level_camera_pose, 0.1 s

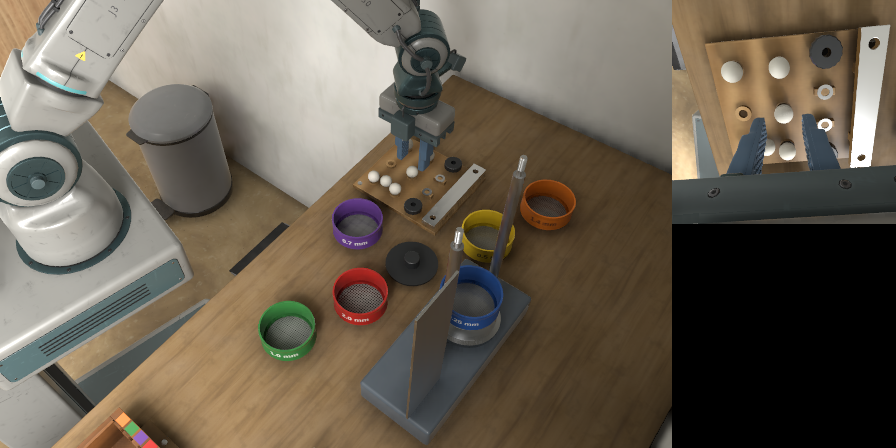R 86 765 723, 0 100 0, 76 0 -65, 32. Base. Camera 822, -4 79 61, 100 5 0
R522691431500600500576500435032 B500500500

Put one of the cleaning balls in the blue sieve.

R521694431
